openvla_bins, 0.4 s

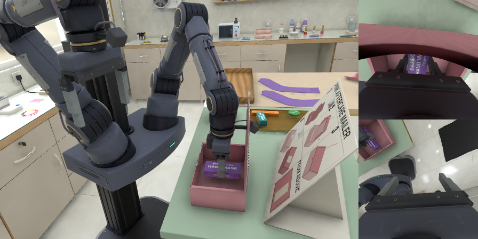R -156 -23 515, 7 89 45, -56 41 -72, 110. L 134 151 780, 8 89 45, -23 45 -86, 51. Base. Camera 545, -7 -89 -45

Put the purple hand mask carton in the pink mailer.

128 128 128 128 128 128 255 130 147 138 128 128 128 110 128 128 128
